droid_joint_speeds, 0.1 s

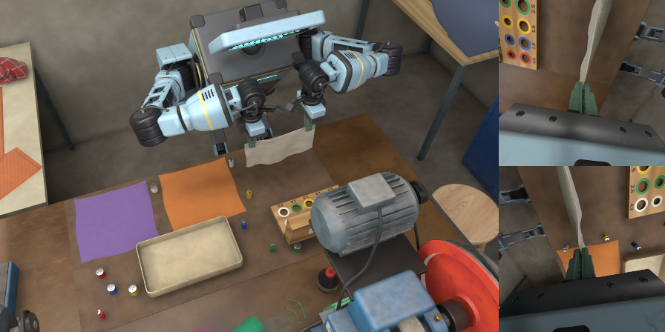R joints 141 32 -80 113 110 -101 -5, 430 -107 184, 0 0 -100, 100 0 0, 3. L joints 144 30 -82 112 110 -99 -5, 433 94 185, 1 1 -100, -100 -1 -1, 2. Torso joints 265. Base. Camera 1305 -438 1239, -58 22 -78, 36 93 -1

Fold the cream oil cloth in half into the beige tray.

[0.00, 0.00, 0.00, 0.00, 0.00, 0.00, 0.00, 0.95, 0.00, 0.00, 0.00, 0.00, 0.00, 0.00, 0.00, 1.00, 0.000, 0.000, 0.000, 0.00]
